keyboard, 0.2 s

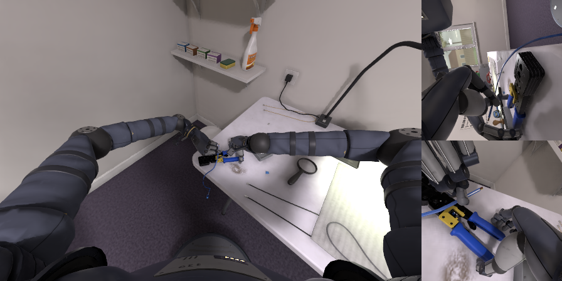R 121 563 395, 0 100 0, -34 0 94, 84, tips 14 -1 123, 21 98 125, 4 98 125, -12 93 121, -27 89 109. L 34 521 376, 85 53 8, -19 15 97, 0, tips 9 -53 119, 19 -38 120, 6 -46 62, -10 -43 56, -22 -42 51. Base. Head 2 50. Camera 1324, 0 76 65, 100 0 0

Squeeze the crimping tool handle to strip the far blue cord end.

R> r3 x9 thumb 1 4 1 index 0 -6 1 middle 0 -6 1 ring 0 -5 0
